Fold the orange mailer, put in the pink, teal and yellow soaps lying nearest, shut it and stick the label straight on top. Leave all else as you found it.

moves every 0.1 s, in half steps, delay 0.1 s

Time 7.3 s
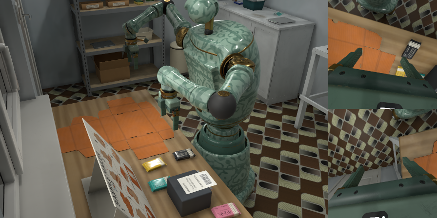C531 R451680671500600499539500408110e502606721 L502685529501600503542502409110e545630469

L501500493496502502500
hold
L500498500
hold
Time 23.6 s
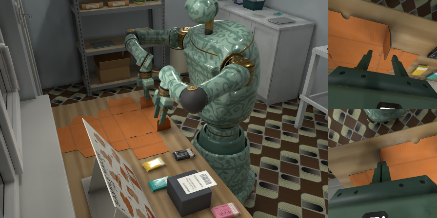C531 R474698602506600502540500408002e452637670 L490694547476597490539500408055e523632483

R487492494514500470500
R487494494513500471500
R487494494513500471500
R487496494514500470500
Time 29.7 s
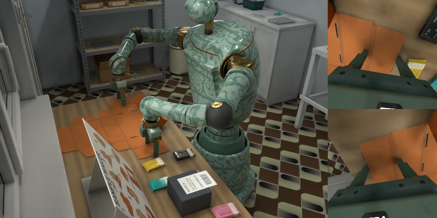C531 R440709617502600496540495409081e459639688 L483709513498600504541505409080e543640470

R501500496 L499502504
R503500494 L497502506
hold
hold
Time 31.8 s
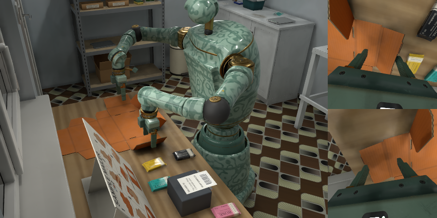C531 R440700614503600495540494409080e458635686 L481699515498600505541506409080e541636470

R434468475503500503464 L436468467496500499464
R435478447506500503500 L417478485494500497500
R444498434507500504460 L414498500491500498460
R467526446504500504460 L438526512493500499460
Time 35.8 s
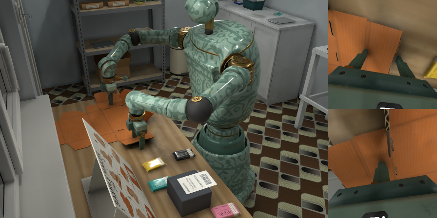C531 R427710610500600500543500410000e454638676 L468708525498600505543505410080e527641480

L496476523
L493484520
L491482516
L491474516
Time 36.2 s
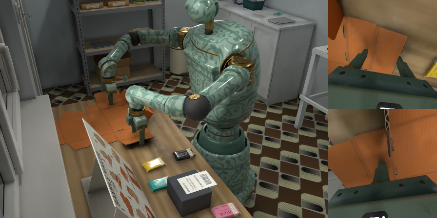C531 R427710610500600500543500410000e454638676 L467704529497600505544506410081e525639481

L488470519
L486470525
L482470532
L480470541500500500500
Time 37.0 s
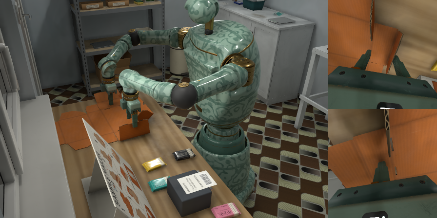C531 R427710610500600500543500410000e454638676 L460693543499600503544503410040e514632492

L520506459494500497460
L519504461
R500506500 L510500480e517508481
R500498503500500500517 L503500497
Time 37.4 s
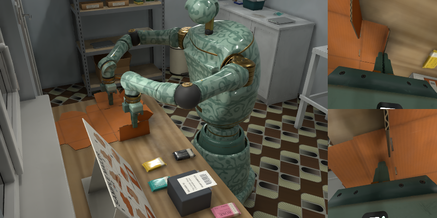C531 R427709610500600500543500410000e454638676 L464694535500600499544500410002e518631488

R494476519
R485454540499498501540
R477456565497498500538
R470474581496500499533
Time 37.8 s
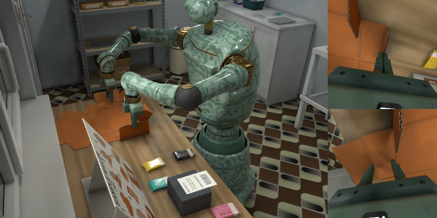C531 R424703618500600499544499410055e456634683 L464694535499600500544501410002e518632487

R473490572494500497500
R483498552494500497500e516468530
R488510535496500499500e508450512
R492528517e498476496
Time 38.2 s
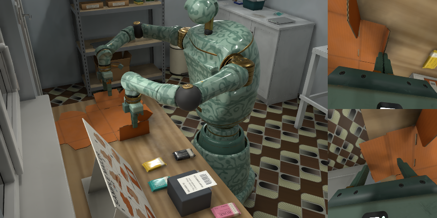C531 R419702631502600495544495410080e460628690 L464694536499600500544501410002e518632487

R497536506
R501522501
hold
hold
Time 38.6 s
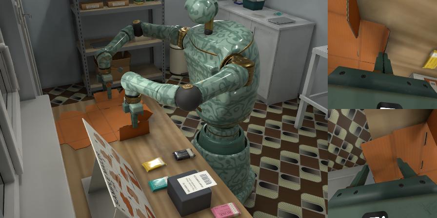C531 R419707631502600495544495410080e459629689 L464694535499600500544500410002e519632487

hold
hold
R505500494
R509498487501500499500
R511486485
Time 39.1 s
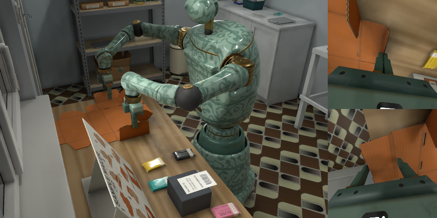C531 R419707631502600495544495410080e459629689 L464694535499600500544500410002e518632487

R508474488
R508470485
R510472482
R513472477499500499500
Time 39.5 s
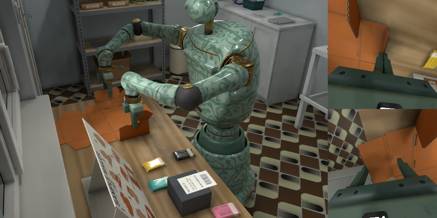C531 R421702628502600496544495410080e459627688 L464694535500600500544500410002e518632487

R516472474
R518474468
R519476461
R523480453
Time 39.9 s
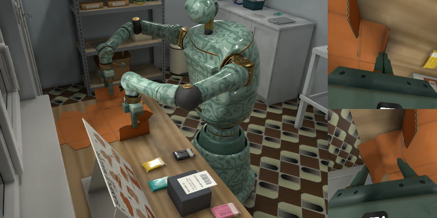C531 R424696621502600496543495410080e458624685 L464694535500600500544500410002e518632487

R522486458500500500460
R508496488504500501500
R491504519507500504460
R484506536506500503460
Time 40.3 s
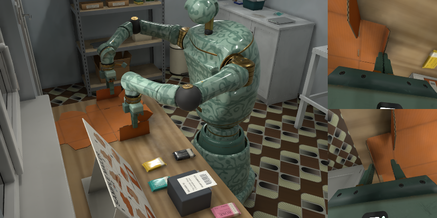C531 R426694617501600498543498410039e456623682 L464694535500600500544500410002e518632487

R482502538501500501461
R489500525
hold
hold
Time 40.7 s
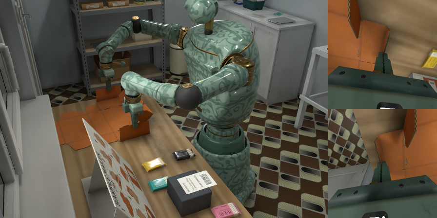C531 R423695623500600500544500410002e458623685 L464694535500600499544499410002e518632487

hold
hold
R511500494 L505500497
R519500488499502499500 L514500491503502500500
R533498478 L525498482
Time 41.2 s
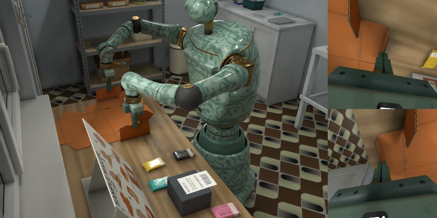C531 R425695622500600501543501410002e458623685 L465694534500600499544499410002e520632486

R548498471499502499500 L537498474503502500500
R556498464499504499500 L544500467503504500500
R562498461497504497500 L549500463
R559500464 L546500466503502500500
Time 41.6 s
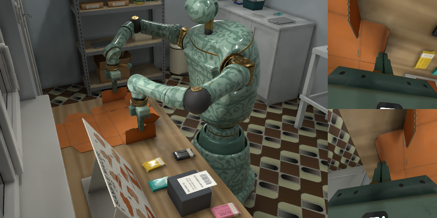C531 R435695616499600501541502409002e457622683 L474694527500600500542500409002e528631478

R554500467497502497500 L540500471503502500500
R540500474497502497500 L530500479501502499500
R527500482 L521500486
R515500489 L512498495
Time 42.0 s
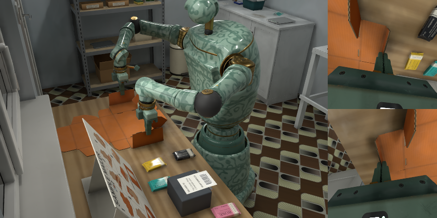C531 R443695611499600502540502408002e456622680 L480694521500600499540499408002e535631474

R508498494 L504498501503500500500
L500500503
hold
R503500497497500497515 L500500503504500501515
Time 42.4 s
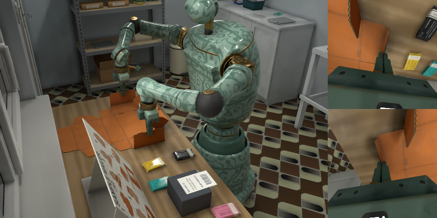C531 R444695611499600501540502408002e456622680 L481694521500600499540499408002e535631473

R501500501491500495500 L501498501507500504500
R498500509488500495540 L505500497510500504532
R494504516491500498531 L509504490509500502500
R493512520496500499535 L512512484504500501533
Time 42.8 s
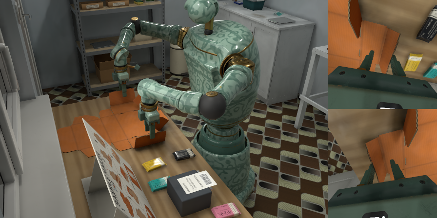C531 R443695612502600496540496408048e457624683 L481694520498600504540504408048e537632472

R494522519 L510522482
R491526516 L508526483
R480512519 L501512472
R464492519500500500494 L491492462500498500493
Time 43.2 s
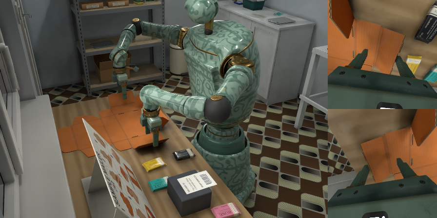C531 R440700616502600495540494408079e458626687 L483699515498600505540505408079e542634470

R448474501501500501500 L465474461497500500500
R434466478503500503468 L439468464496500499465
R431478451506500503500 L415480480494500497500
R440500435507500504460 L411500498493500496460
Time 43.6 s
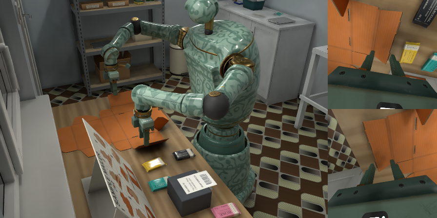C531 R427694612502600497540497408042e455624679 L471694508499600503540503408042e535631473

R466530445506500503460 L437528510493500499460
R491552468501500501488 L471552514496500502488
R502562486 L492562512499500501500
R503562494 L499558507
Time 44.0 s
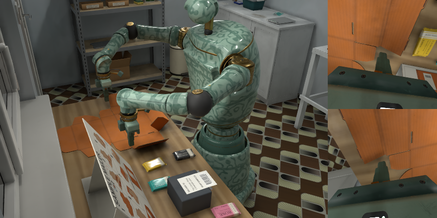C531 R423704604501600500540499408000e451628668 L462703511501600500540500408000e526635480

R503540497 L500538503
R503518500 L501518501
R503508503 L501508501
R501508501 L501508501
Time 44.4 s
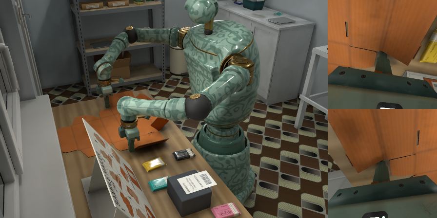C531 R423710604500600500540499408000e451632667 L462709511500600500540500408000e526638480

hold
R500504500
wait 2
R504502493 L499502504
R506500487 L495500509
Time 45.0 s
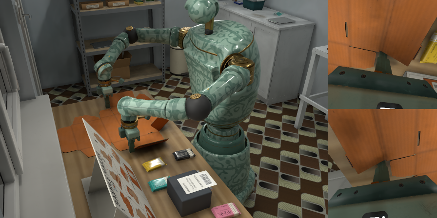C531 R423710603500600500540500408000e451632666 L462709511500600500540500409000e526638480

R509500484 L494500513
R506500487 L495500512
R504500493500500500500
hold
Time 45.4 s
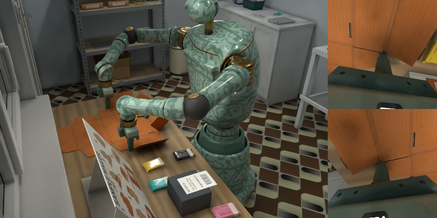C531 R424710601500600500540500408000e451632665 L461709513500600500540500408000e525638481

hold
R503500497 L500500503
R504500496 L499500504
hold
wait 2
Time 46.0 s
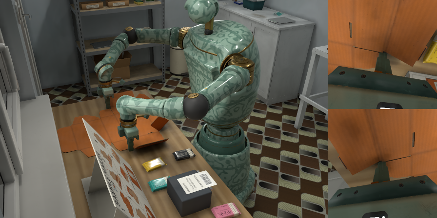C531 R424710601500600501540501408000e451632664 L461709513500600499540499409000e524638481

R503496494 L497496506
R504492493 L497492506
R505482491 L498482509
R507470490 L498470511
R508458485 L495460517
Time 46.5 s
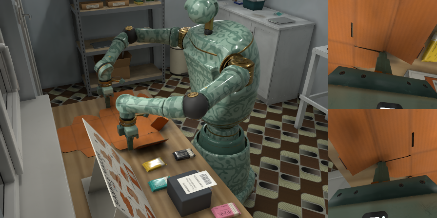C531 R424707601500600501540501408000e451630664 L460706513501600499541499409000e524636481

R509458484e501472496 L494460519
R504486496 L500488506
R496522510 L508524488
R495538512 L508542485
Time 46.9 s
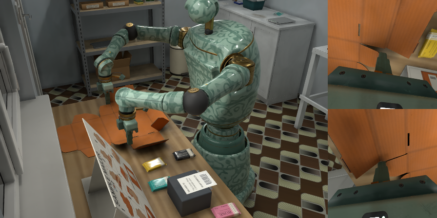C531 R425704600500600501540501408000e451627664 L460702514500600499540499409000e524634482

R498536509 L504536493
R501518499 L502518504e499518501
R505500491 L498498509e496508504
R507476490 L495478512
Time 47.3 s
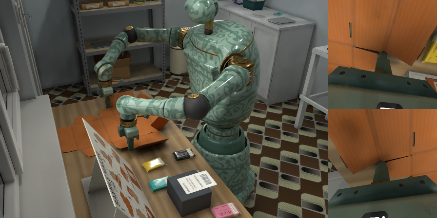C531 R424710601501600500540500408000e451631664 L461708513500600500540500408000e525638481

R509460487 L495462514
R512456478 L493456523
R514458470499498499500 L487458529501500501500
R519462461491498495500 L484464539507500504500
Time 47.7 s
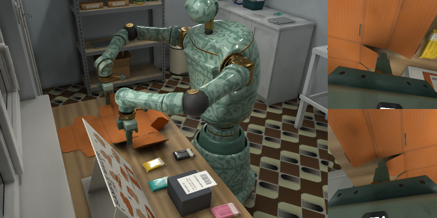C531 R425702598500600501539501408000e451627663 L459701516500600500541499409000e524635482

R522468455484498494500 L480470544516500506500
R522480455480498493500 L480480544519500509500
R519486458478500491500 L481486542520500510500
R518488459477500490500 L484490542522500509500
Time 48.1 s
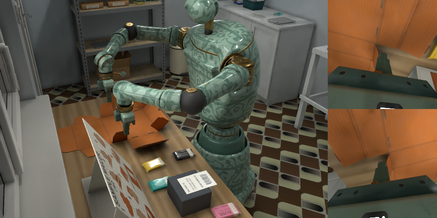C531 R430696588505599488540487409000e451626662 L455695525494599512540513410000e522635484

R519494461477500490500 L484496542522500509500
R518502462481500491500 L482504541520500510500
R518508462483500492500 L484508539519500509500
R518512462483500492500 L485512538517500508500
